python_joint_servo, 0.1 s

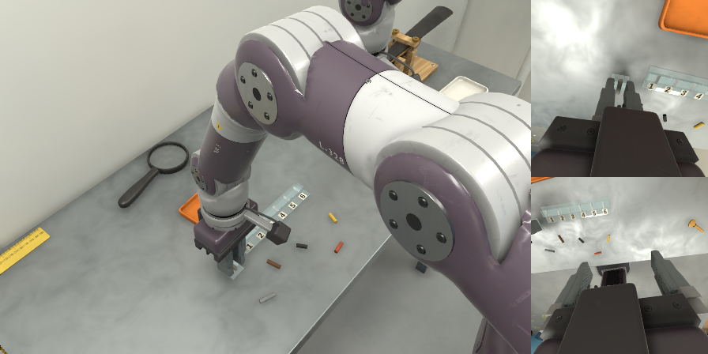R joints -5 23 35 93 0 29 5, 439 -159 1010, 0 0 -100, 0 -100 0, 94. L joints -15 69 11 74 1 25 14, 502 71 846, -1 0 -100, -1 -100 0, 17. Torso joints 830. Camera 177 394 1544, 42 -53 -74, -79 -61 0
right.servo_j([-0.080, 0.407, 0.607, 1.618, -0.001, 0.509, 0.080])
right.gripper.move(0.094)
left.servo_j([-0.260, 1.209, 0.200, 1.296, 0.010, 0.442, 0.244])
left.gripper.move(0.017)
torso.move(0.830)

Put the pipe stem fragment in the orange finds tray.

left.servo_j([-0.260, 1.212, 0.200, 1.294, 0.010, 0.443, 0.245])
left.gripper.move(0.014)
